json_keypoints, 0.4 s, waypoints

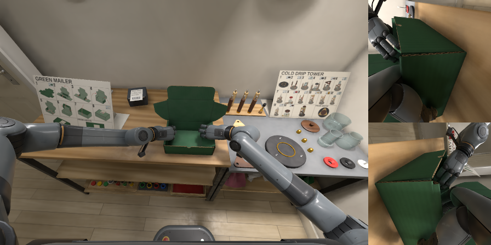R 567 -129 856, 70 6 -72, 0 100 8, 41, tips 17 20 123, 26 79 125, 6 77 124, -15 75 121. L 583 87 835, 74 4 -67, 0 100 5, 5, tips 14 -36 123, 24 -58 124, 6 -58 124, -13 -58 122. Base. Head 0 49. Camera 127 0 1435, 66 0 -75, 0 -100 0
{"right": {"points": [483.3, -136.7, 941.6, 566.8, -160.0, 853.2, 566.7, -98.9, 858.2], "thumb": [16.8, 19.9, 122.8], "index": [26.5, 78.8, 124.6], "middle": [5.6, 76.6, 124.0], "ring": [-15.1, 75.2, 121.0]}, "left": {"points": [493.8, 82.7, 915.2, 582.5, 99.7, 835.2, 582.7, 74.7, 834.0], "thumb": [14.3, -36.2, 122.8], "index": [24.5, -57.7, 124.0], "middle": [5.6, -57.7, 124.0], "ring": [-13.5, -57.5, 121.7]}, "base": [0.0, 0.0, 0.000], "head": [0.001, 0.850]}

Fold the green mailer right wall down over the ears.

{"right": {"points": [482.5, -135.8, 933.7, 569.4, -156.3, 850.9, 570.9, -114.4, 852.7], "thumb": [17.1, 31.6, 121.9], "index": [25.3, 66.7, 123.6], "middle": [5.6, 69.3, 124.0], "ring": [-14.9, 69.4, 121.0]}, "left": {"points": [493.2, 82.3, 911.4, 582.7, 96.3, 832.1, 582.7, 76.3, 831.1], "thumb": [16.3, -49.3, 118.8], "index": [24.5, -54.7, 123.0], "middle": [5.6, -54.8, 123.0], "ring": [-13.5, -55.8, 121.3]}, "base": [0.1, 0.0, 0.000]}
